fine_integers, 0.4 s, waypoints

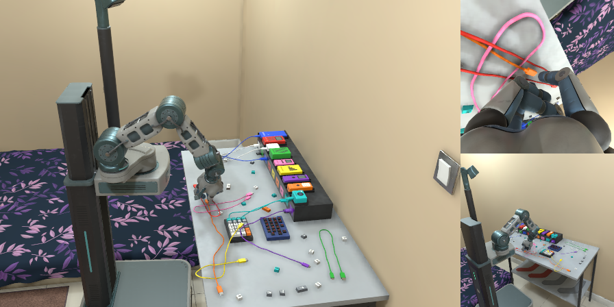R 337 -5 28, -10 52 -85, -16 83 53, 0, tips 0 21 128, 16 0 158, 0 -19 96, -16 0 158. Base. Camera 322 -1707 1115, 6 89 -46, 100 -6 2
33692,-475,2797,2864,-29584,-8440,0,0,2112,12839,1605,0,15766,0,-1879,9574,-1614,0,15753,0,0,0

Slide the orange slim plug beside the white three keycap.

33419,-303,1685,2898,-29573,-8449,0,0,2741,12159,1593,0,15768,0,-2333,9797,-1601,0,15755,12,0,2
